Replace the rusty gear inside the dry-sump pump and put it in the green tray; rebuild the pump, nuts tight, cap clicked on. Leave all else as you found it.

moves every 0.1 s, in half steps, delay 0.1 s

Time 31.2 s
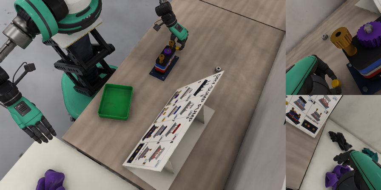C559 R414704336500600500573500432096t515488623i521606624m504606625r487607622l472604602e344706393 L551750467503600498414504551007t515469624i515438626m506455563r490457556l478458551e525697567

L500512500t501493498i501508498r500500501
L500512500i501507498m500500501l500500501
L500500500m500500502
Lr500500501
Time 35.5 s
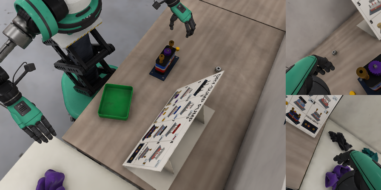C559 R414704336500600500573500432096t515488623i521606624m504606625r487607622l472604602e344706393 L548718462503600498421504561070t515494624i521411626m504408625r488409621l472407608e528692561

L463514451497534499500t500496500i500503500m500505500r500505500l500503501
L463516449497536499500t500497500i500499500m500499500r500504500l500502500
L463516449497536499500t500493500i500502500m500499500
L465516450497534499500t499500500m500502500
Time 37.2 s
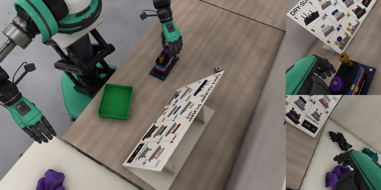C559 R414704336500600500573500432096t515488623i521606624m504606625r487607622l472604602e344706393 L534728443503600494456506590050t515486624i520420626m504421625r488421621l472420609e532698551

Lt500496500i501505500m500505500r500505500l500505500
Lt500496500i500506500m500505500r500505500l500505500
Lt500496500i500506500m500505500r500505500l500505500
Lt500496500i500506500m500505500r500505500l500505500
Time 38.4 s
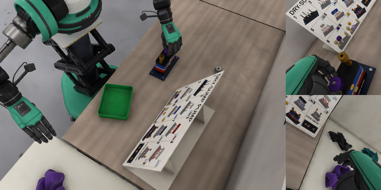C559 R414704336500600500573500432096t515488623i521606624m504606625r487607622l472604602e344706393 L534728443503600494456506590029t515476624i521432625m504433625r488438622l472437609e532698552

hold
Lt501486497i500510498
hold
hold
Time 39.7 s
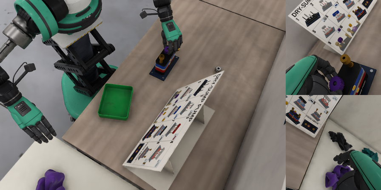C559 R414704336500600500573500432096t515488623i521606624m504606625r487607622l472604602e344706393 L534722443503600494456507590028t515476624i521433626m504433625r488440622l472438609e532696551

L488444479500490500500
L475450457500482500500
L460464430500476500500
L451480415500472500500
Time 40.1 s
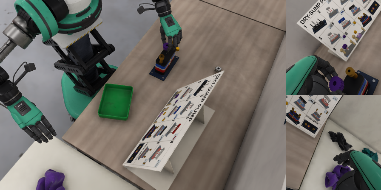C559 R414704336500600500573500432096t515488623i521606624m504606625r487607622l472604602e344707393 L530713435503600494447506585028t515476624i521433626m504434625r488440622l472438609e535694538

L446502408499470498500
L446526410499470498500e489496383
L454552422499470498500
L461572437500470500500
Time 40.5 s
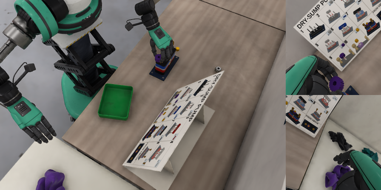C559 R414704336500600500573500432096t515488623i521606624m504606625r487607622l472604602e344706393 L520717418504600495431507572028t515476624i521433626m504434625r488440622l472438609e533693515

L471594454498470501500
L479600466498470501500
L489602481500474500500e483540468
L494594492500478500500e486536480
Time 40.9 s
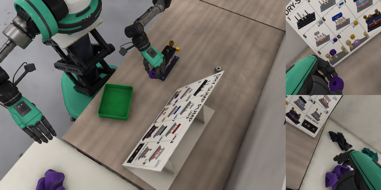C559 R414704336500600500573500432096t515488623i521606624m504606625r487607622l472604602e344706393 L515736410505600496417506556028t515476624i521433626m504434625r488440622l472438609e528701504

L497576499499486498500e490530494
L497552499
L498526501
hold
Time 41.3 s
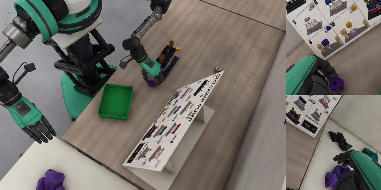C559 R414704336500600500573500432096t515488623i521606624m504606625r487607622l472604602e344706393 L515748410506600496414507551028t515476624i521433626m504434625r488440622l472438609e527706503

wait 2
L501500502
L501506502
L500510500
L500512500
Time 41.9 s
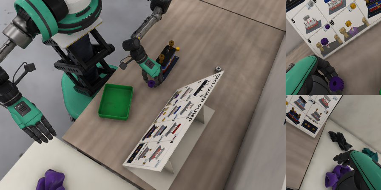C559 R414704336500600500573500432096t515488623i521606624m504606625r487607622l472604602e344706393 L515749410506600496414507551028t515476624i521433626m504434625r488440622l472438609e527707503

L500510500
L500498500
hold
hold
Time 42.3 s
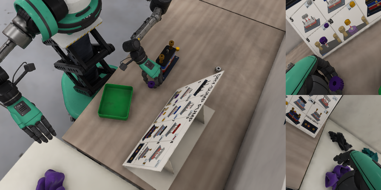C559 R414704336500600500573500432096t515488623i521606624m504606625r487607622l472604602e344706393 L515750410506600496414507551028t515476624i521433626m504434625r488440622l472438609e527707503

L500500500
hold
hold
Li500511497
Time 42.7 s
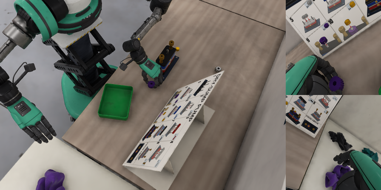C559 R414704336500600500573500432096t515488623i521606624m504606625r487607622l472604602e344706393 L515750410506600496414507551028t515476624i521433626m504433625r488440622l472438609e527707503

Lt501492499i500505499m500502500
Lt500501500i499500500m500499500
Li499499500r500499500l500499500
L500496500t500502500i500498500m500498500r500498500l500498500
L501478502t500502500i500498500m500498500r500497500l500497500
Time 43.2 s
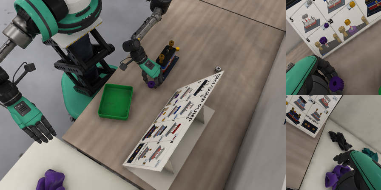C559 R414704336500600500573500432096t515488623i521606624m504606625r487607622l472604602e344706393 L515750410506600496414507551031t515478625i521431626m504432625r488440622l472437609e527707503

L502456504t500503500i500497500m500496500r500496500l500496500
L509428514t500506500i500492500m500492500r500489500l500489500
L516410525501500502500t500504500i500494500r500489500l500487500
L527402543r500489500l501489500e522456536
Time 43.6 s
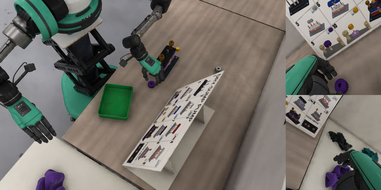C559 R414704336500600500573500432096t515488623i521606624m504606625r487607622l472604602e344706393 L516740411506600496414507551041t515482625i521425626m504426626r488432622l472429609e528703505

L535406559e524456551
L541414569501500502500r500496500e524462564
L547422575e520470570
L549430581503500501500e517474578
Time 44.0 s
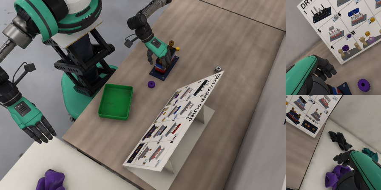C559 R414704336500600500573500432096t515488623i521606624m504606625r487607622l472604602e344706393 L523722423504600496414506551045t515483624i521423626m504423626r488423622l473421609e533695517

L552440586e512478585
L554456592504500503500e506484592
L554472590e500490598
L545502576
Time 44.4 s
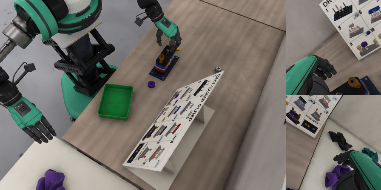C559 R414704336500600500573500432096t515488623i521606624m504606625r487607622l472604602e344706393 L533711441503600497414504551045t515483625i521423626m504423626r488423622l473421609e535692535

L533528555
L517546532
L507548514
L501542502
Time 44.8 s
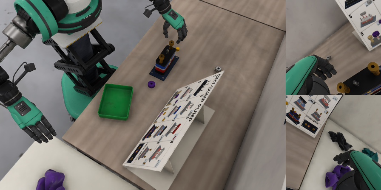C559 R414704336500600500573500432096t515488623i521606624m504606625r487607622l472604602e344706394 L539717451503600497414504551045t515483625i521423626m504423626r488423622l473421609e533694546

L498532501
L498516501
L498506501
L500500500
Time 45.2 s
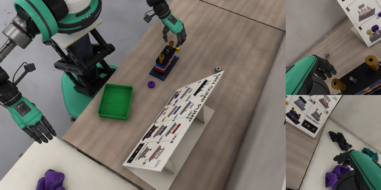C559 R414704336500600500573500432096t515488623i521606624m504606625r487607622l472604602e344706393 L539722451503600498414504551045t515483625i521423626m504423626r488423622l473421609e533695547

hold
hold
L472498465503500501500t500494500i500505500m500505500r500505500l500505500
L446498437t501494499i500505499m500502499e513502414
L444498456t500498500m500502500r500502500l500501500
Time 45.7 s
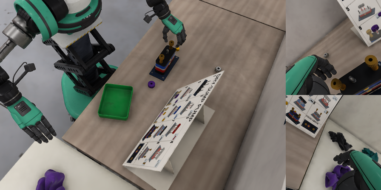C559 R414703336500600500573500432096t515488623i521606624m504606625r487607622l472604602e344706394 L536722447502600498414503551040t515481625i521426626m504425626r488425622l473424609e534696538

L467498505t500498500i500503500m500501500r500502500l500501500
L496498542t500492499i500506499m500503500
L514500553t500499500i500501500m500501500r499500500
L527502558i500499500m500502500r499507499
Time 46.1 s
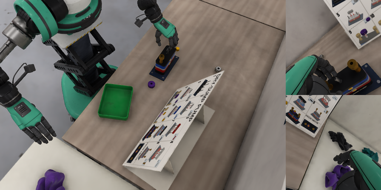C559 R414704336500600500573500432096t515488623i521606624m504606625r487607622l472604602e344706393 L531722447503600498414503552030t515475624i521432625m504428625r489419623l473426609e534696542

L528502555r499512499
L533500542r500508499
L540502523m500512498r500502500
L522502481i498510499m500504499r500499500
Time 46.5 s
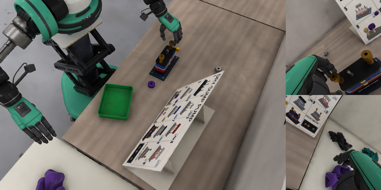C559 R414704336500600500573500432096t515488623i521606624m504606625r487607622l472604602e344706393 L538721455503600498414503552038t515478624i522422626m504428626r488430621l473426609e532695551

L494500441m500501500
L464500424i500501500m500498500e516504413
L450500437e511500424
L455498479m500499500
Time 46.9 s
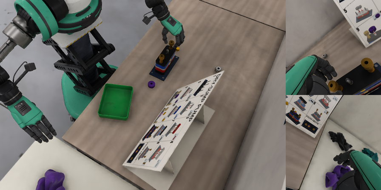C559 R414704336500600500573500432096t515488623i521606624m504606625r487607622l472604602e344707393 L535722445502600499414502551033t515478624i521430625m504429625r488428622l473426609e534696537

L471498518i500499500
L496498544
L513500551
L527502558r499508499
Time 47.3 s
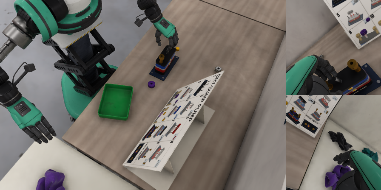C559 R414704336500600500573500432096t515488623i521606624m504606625r487607622l472604602e344706393 L531721447503600498415504552034t515478624i521429625m504429625r489419623l473426609e534696542

L529502557r499512499
L535502545m499510498r499510498
L538502524m499512498r499502500
L521500479i499510499m500504499r500499500
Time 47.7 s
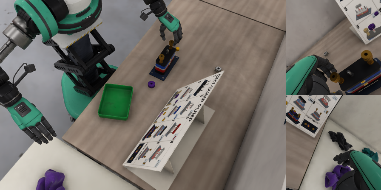C559 R414704336500600500573500432096t515488623i521606624m504606625r487607622l472604602e344706393 L538721455503600498414503552038t515478624i522423626m504428625r487430621l473426609e532695551

L496500440i500506499m500500501
L467500425i500501500m500498501e515504415
L450500437e510500427
L455498479m500499500
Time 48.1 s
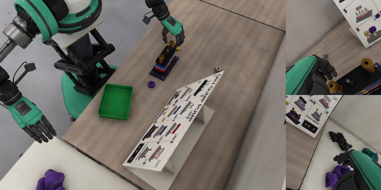C559 R414704336500600500573500432096t515488623i521606624m504606625r487607622l472604602e344706393 L535722445502600499414502551033t515478624i521430625m504429626r488429622l473426609e534696537

L471500518i500499500
L495500545
L513500551
L527502558
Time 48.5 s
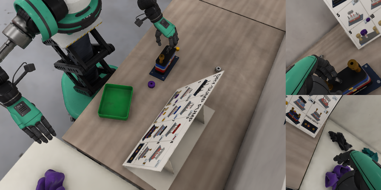C559 R414704336500600500573500432096t515488623i521606624m504606625r487607622l472604602e344706394 L531721446503600498415504552034t515478624i521429625m504429626r490419623l473426609e534696542

L529500557r498509499
L536502547m499510498r499510498
L540502523m499512497r500503500
L521500479i498511499m500505499r500501500
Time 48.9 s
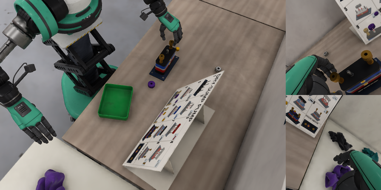C559 R414704336500600500573500432096t515488623i521606624m504606625r487607622l472604602e344706393 L538721455503600498414503552038t515478624i522422626m504428626r487429621l473426609e532695551

L496500440m499500500
L467500425i500501500m500498501e515504415
L450500437
L453498480
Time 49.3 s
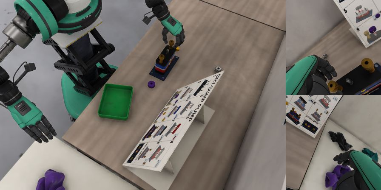C559 R414704336500600500573500432096t515488623i521606624m504606625r487607622l472604602e344706394 L535722445502600499414502551033t515478624i521430625m504429625r487429621l473426609e534696537

L469498519i500499500
L496498544
L515500550r500502500
L527502558
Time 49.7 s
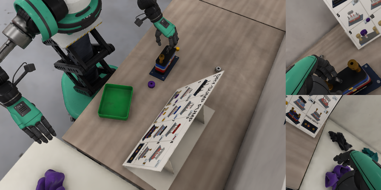C559 R414704336500600500573500432096t515488623i521606624m504606625r487607622l472604602e344706394 L531721446503600498415503552034t515478624i521429625m504429625r489419623l473426609e534696541

L529502557r499509499
L535502545m499510498r500510498
L539502526m499512497r500502499
L524500491i499510499m500504499
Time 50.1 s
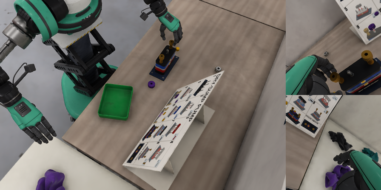C559 R414704336500600500573500432096t515488623i521606624m504606625r487607622l472604602e344706394 L538721455503600498414503552038t515478624i522422626m504428625r487430621l473426609e532695551

L507500463m500499500
L497500466i500501500r500499501
hold
L500498500i500499500
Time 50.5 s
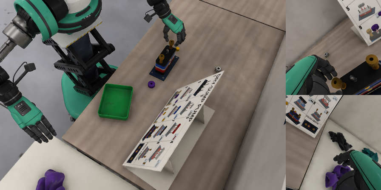C559 R414704336500600500573500432096t515488623i521606624m504606625r487607622l472604602e344706394 L539721450502600499414503551034t515478624i521430625m504429625r487429622l473426609e533696546

hold
hold
L470498465e507498459
L445496440e511500424
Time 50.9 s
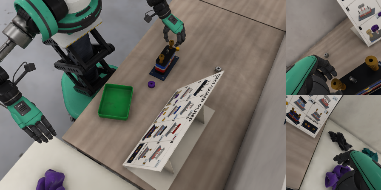C559 R414704336500600500573500432096t515488623i521606624m504606625r487607622l472604602e344706393 L539721450503600499414503551034t515478624i521429625m504429625r487428622l473426609e534696543

L452496454499500498500e508500443
L482498500
L510500535
L522498547
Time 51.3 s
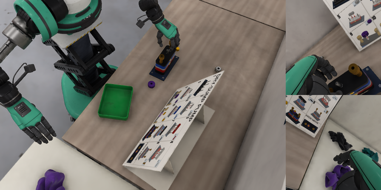C559 R414704336500600501573500432096t515488623i521606624m504606625r487607622l472604602e344706393 L532721444503600498414504551034t515478624i521429625m504429625r487428622l473426609e534696539

L528500551r500502499
L528500551r500504499
L527500543m500504499r500501499
L524500526
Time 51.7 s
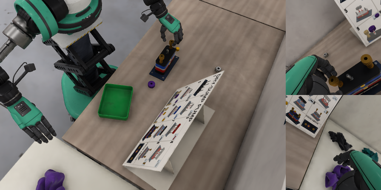C559 R414704336500600500573500432096t515488623i521606624m504606625r487607622l472604602e344706393 L537721453503600498414504551036t515478624i522426626m504428625r488429622l473426609e532695550

L513500494m500501500
L501500469
L492500469498500496500
L490500485495508494500
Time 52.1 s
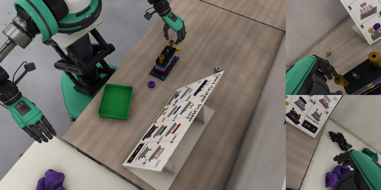C559 R414704336500600500573500432096t515488623i521606624m504606625r487607622l472604602e344706393 L539721452503600498414504551034t515478624i521429625m504429625r487429621l473426609e533696546

L493502499496546495500
L498502505497590499500
L501502506498612501500e473486584
L502498504496614502500
